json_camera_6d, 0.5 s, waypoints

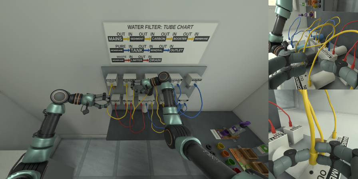R -12 -5 658, -85 26 45, -51 -60 -62, 6, tips 0 -13 130, 12 10 130, -12 11 131. L -146 81 535, 89 19 42, -44 62 65, 22, tips 0 20 130, 12 -19 131, -12 -19 130. Base. Head 0 41. Camera 861, 0 -75 -66
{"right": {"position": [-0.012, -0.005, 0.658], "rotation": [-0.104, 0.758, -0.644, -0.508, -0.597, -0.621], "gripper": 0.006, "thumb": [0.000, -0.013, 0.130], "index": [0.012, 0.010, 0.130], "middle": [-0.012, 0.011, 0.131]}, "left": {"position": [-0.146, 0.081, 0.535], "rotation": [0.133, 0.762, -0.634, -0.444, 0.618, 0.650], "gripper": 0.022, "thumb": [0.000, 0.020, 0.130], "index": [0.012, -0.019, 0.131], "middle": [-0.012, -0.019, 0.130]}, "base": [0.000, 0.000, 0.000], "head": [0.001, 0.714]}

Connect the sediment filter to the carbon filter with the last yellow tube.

{"right": {"position": [-0.012, -0.002, 0.662], "rotation": [-0.108, 0.758, -0.643, -0.510, -0.598, -0.619], "gripper": 0.000, "thumb": [0.000, 0.004, 0.118], "index": [0.012, -0.003, 0.122], "middle": [-0.012, -0.006, 0.121]}, "left": {"position": [-0.148, 0.081, 0.534], "rotation": [0.133, 0.763, -0.633, -0.442, 0.617, 0.651], "gripper": 0.022, "thumb": [0.000, 0.020, 0.130], "index": [0.012, -0.019, 0.131], "middle": [-0.012, -0.019, 0.130]}, "base": [0.000, 0.000, 0.001], "head": [0.001, 0.716]}
